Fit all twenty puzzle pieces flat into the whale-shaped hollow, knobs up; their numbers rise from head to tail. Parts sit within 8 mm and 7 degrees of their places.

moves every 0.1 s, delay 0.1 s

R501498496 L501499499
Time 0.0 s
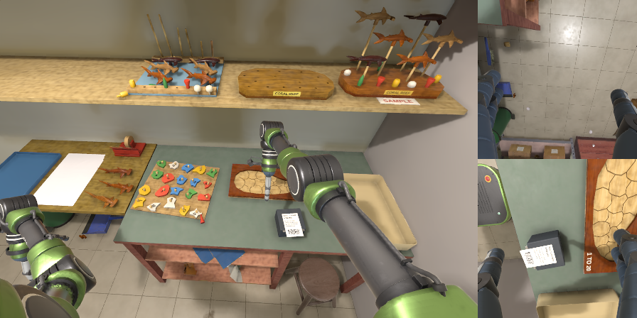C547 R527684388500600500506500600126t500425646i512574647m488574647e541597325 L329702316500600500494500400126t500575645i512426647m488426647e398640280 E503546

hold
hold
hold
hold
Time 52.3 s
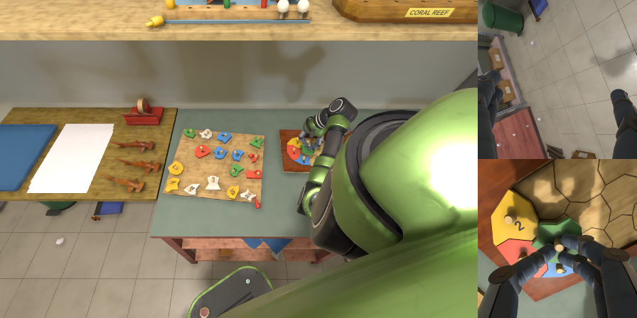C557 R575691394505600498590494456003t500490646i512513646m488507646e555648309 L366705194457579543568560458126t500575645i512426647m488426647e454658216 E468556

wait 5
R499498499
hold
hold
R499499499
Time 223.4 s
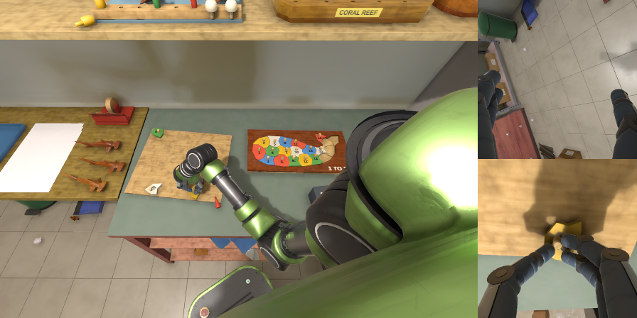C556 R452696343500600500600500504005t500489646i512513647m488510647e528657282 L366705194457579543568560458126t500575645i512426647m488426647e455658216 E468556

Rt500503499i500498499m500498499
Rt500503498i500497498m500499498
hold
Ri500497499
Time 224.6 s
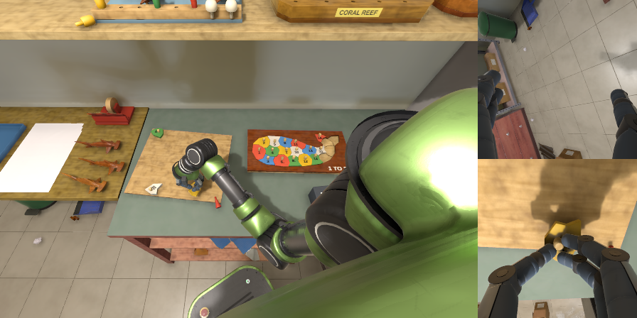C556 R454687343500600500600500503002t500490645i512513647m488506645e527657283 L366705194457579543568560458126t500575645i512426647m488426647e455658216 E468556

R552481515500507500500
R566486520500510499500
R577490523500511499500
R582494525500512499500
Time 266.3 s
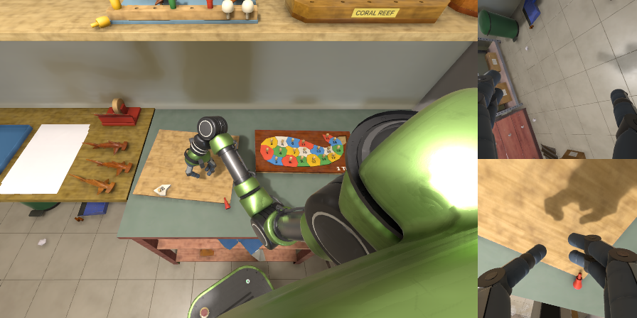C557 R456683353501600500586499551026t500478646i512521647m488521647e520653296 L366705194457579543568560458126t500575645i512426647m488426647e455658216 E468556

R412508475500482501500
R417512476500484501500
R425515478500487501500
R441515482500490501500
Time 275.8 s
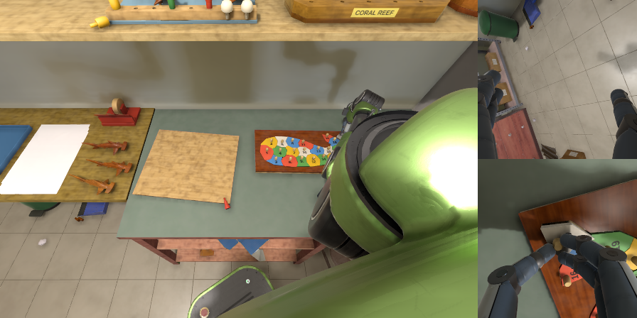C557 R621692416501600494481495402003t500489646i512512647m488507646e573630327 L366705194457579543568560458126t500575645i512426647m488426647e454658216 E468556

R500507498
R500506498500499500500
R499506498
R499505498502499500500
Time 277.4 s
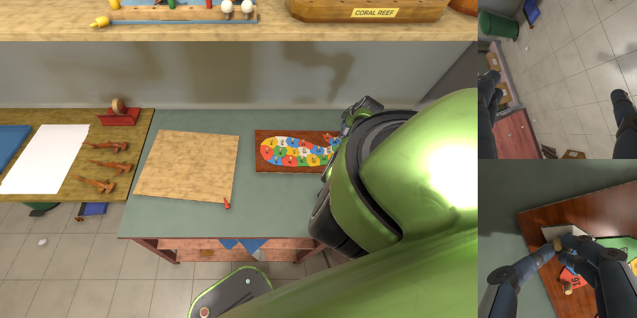C557 R621696415500600500482500402006t500487646i512513647m488509646e572632325 L366705194457579543568560458126t500575645i512426647m488426647e454658216 E468556

R500498499t500492500i500508500m500509501
R500492499t500491500m500510501
R500486498m500509501
R500478498i500502499
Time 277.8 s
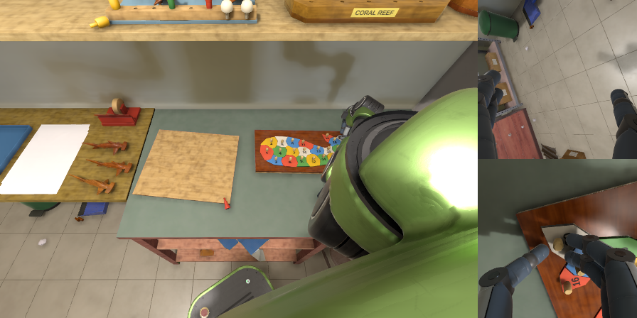C557 R621694415500600500483500401025t500478646i512521647m488519647e572632325 L366705194457579543568560458126t500575645i512426647m488426647e454658216 E468556

R500475498
R500475499
R499479499500501500500
R499485499
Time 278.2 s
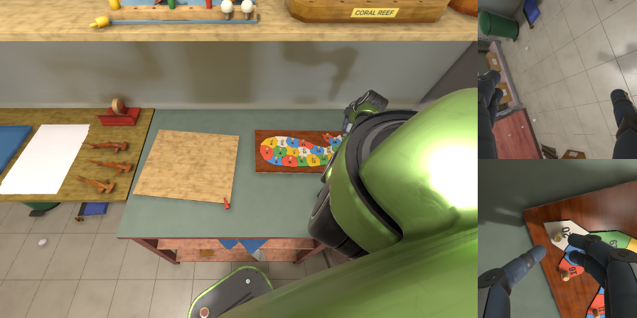C557 R621688415500600500483500402026t500477646i512521646m488521647e572633325 L366705194457579543568560458126t500575645i512426647m488426647e454658216 E468556

hold
hold
hold
hold
R500489499t500492500i500509500m500508500
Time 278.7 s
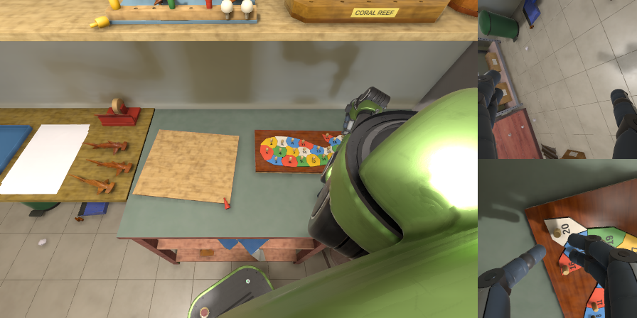C557 R621686415500600499482500402026t500477646i512521646m488521647e572633325 L366705194457579543568560458126t500575645i512426647m488426647e454658216 E468556

R500480498t500484500i500517500m500517500
R500470497t500477500i500524500m500524500
R499464494t500474500i500527500m500527500
R497461489
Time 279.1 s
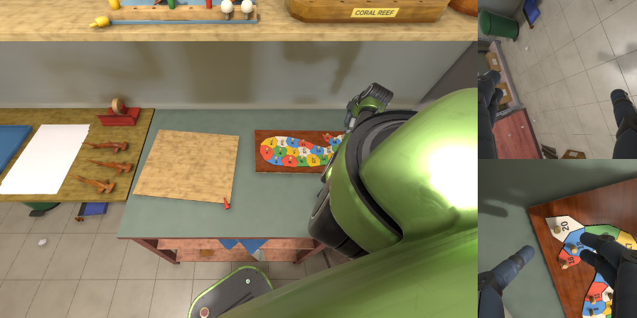C557 R621677415501600500482500402078t500452646i512547647m488547647e572633325 L366705194457579543568560458126t500575645i512426647m488426647e454658216 E468556

R495460482
R491460472500501501500
R488461462i500501500
R483466448500502501500
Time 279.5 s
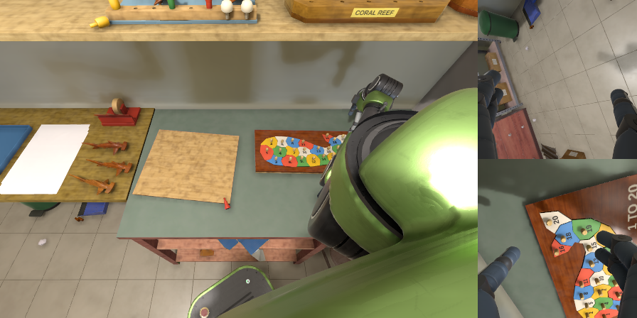C557 R619667408500600500481500402091t500445646i512554647m488554647e571636321 L366705194457579543568560458126t500575645i512426647m488426647e454658216 E468556

R479473436500503500500
R475484426500503500500
R474493422500504500500
R475497423500504501500
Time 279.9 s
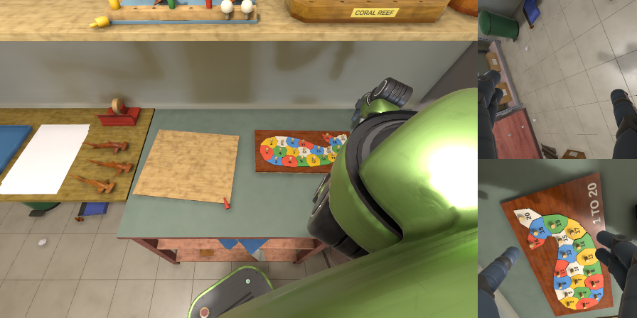C557 R612661388501600501478501402092t500445646i512554647m488554647e565646308 L366705194457579543568560458126t500575645i512426647m488426647e454658216 E468556

R477498429
R481497443499503501500
R486498458
R491499474
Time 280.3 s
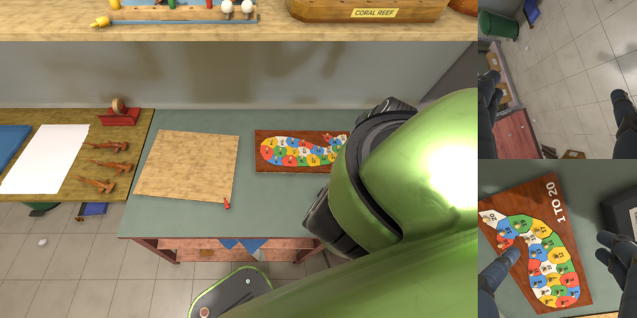C556 R606660370500600501475501403092t500445646i512554647m488554647e558653296 L366705194457579543568560458126t500575645i512426647m488426647e454658216 E468556

hold
hold
hold
hold
hold
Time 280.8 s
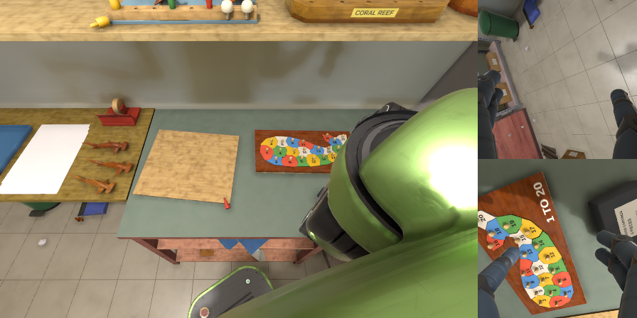C557 R605660366500600500475500403092t500445646i512554647m488554647e557653294 L366705194457579543568560458126t500575645i512426647m488426647e454658216 E468556

hold
hold
R501500499
hold
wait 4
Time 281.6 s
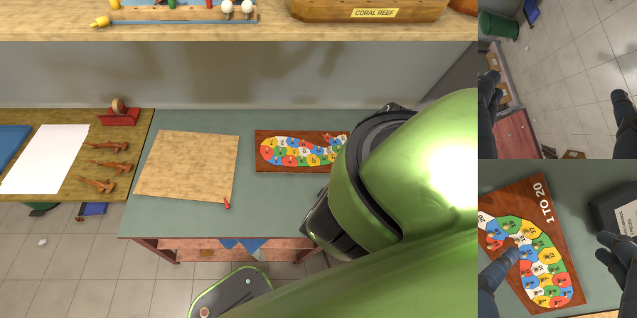C557 R605660366500600500475500403092t500445646i512554647m488554647e557653294 L366705194457579543568560458126t500575645i512426647m488426647e454658216 E468556

hold
hold
hold
hold
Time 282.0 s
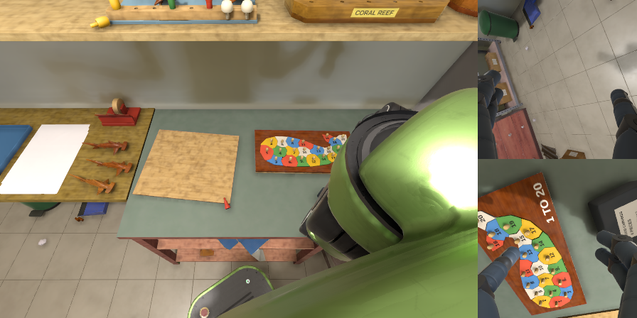C557 R605660366500600500475500403092t500445646i512554647m488554647e557653294 L366705194457579543568560458126t500575645i512426647m488426647e454658216 E468556

hold
hold
hold
hold
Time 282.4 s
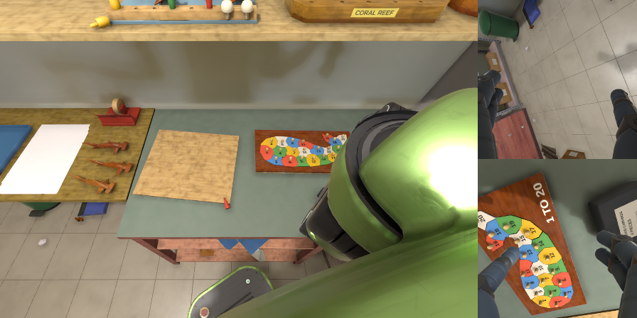C557 R605660366500600500475500403092t500445646i512554647m488554647e557653294 L366705194457579543568560458126t500575645i512426647m488426647e454658216 E468556

done
